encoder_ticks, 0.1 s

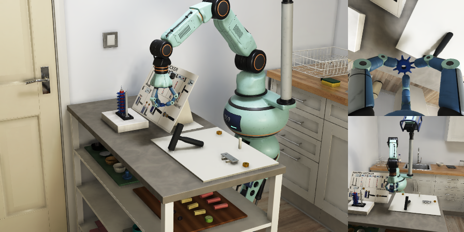R joints -11 32 85 -1 59 -76, 545 112 1034, 0 1 -100, 4 100 1, 40, tips 0 -29 132, 24 14 132, -24 14 132. Torso joints 308. Base. Camera 1498 1942 1717, -46 -82 -33, -88 48 1
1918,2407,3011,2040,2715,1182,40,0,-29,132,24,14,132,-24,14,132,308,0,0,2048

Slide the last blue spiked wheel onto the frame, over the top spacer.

1978,2402,3000,2042,2731,1118,25,0,-23,129,16,9,128,-17,9,128,308,0,0,2048
